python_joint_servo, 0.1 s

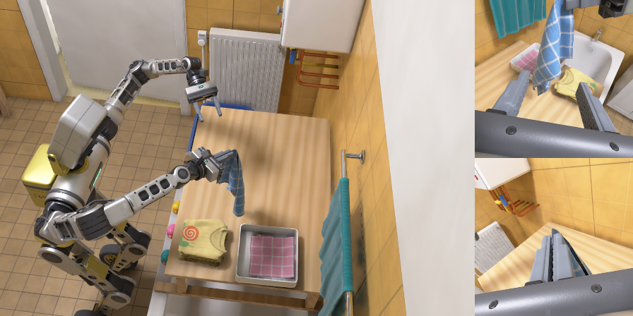R joints 137 15 -123 89 -105 4 65, 556 102 1243, 60 77 -22, 78 -63 -4, 2. L joints 123 80 -92 99 -44 63 -37, 454 281 1222, 52 -75 -41, -84 -54 -8, 60. Torso joints 370. Base. Camera 720 -892 2484, -8 62 -78, 98 18 4
right.servo_j([2.394, 0.265, -2.143, 1.548, -1.840, 0.064, 1.138])
right.gripper.move(0.002)
left.servo_j([2.152, 1.397, -1.597, 1.729, -0.772, 1.097, -0.653])
left.gripper.move(0.060)
torso.move(0.370)
base.move(0.000, 0.000, 0.000)

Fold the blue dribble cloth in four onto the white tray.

right.servo_j([2.372, 0.247, -2.065, 1.527, -1.884, 0.266, 1.213])
right.gripper.move(0.000)
left.servo_j([2.147, 1.440, -1.609, 1.860, -0.880, 0.952, -0.515])
